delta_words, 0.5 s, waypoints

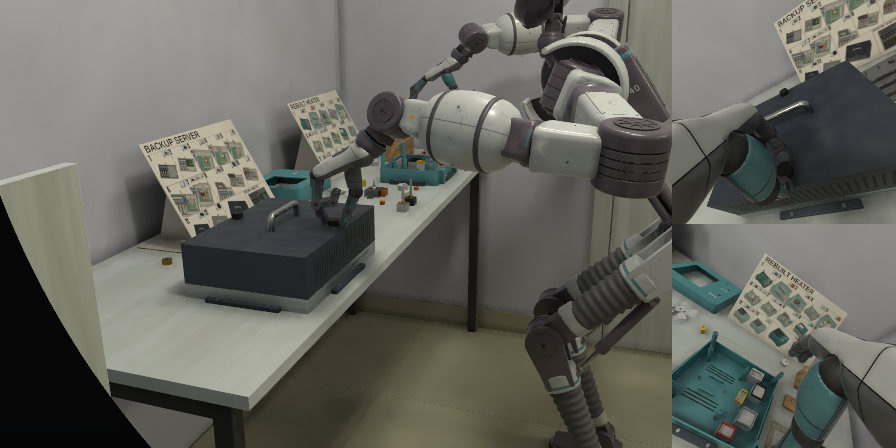R 338 311 2397, 0 100 0, -92 0 39, 119, tips 21 -28 143, 30 144 145, 6 145 145. L -17 407 1393, -5 100 1, 99 5 -14, 8, tips 16 -39 153, 28 -80 154, 9 -55 88. Base. Camera 1325, -1 29 96, 100 4 0

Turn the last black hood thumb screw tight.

R right 0t500500500m500499501 L right 0 close 8t491488500i509510499m500500499 B500500500
